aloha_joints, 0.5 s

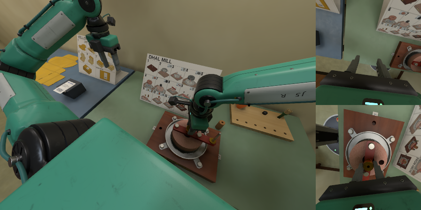R joints 122 7 -111 120 -68 61 164, 368 50 148, 0 1 -100, 88 47 1, 31. L joints 135 88 -103 122 110 -116 49, 368 460 300, 0 0 -100, 17 -99 0, 53. Torso joints 561. Base. Camera 118 46 548, 54 36 -76, 56 -83 0
[2.362, 1.540, -1.794, 2.137, 1.918, -2.025, 0.848, 0.49, 2.130, 0.122, -1.938, 2.098, -1.190, 1.066, 2.858, 0.28, 0.561, 0.000, 0.000, 0.000]

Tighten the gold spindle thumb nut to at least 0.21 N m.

[2.362, 1.541, -1.795, 2.137, 1.917, -2.025, 0.847, 0.49, 2.116, 0.130, -1.924, 2.093, -1.196, 1.087, 2.756, 0.39, 0.561, 0.000, 0.000, 0.000]
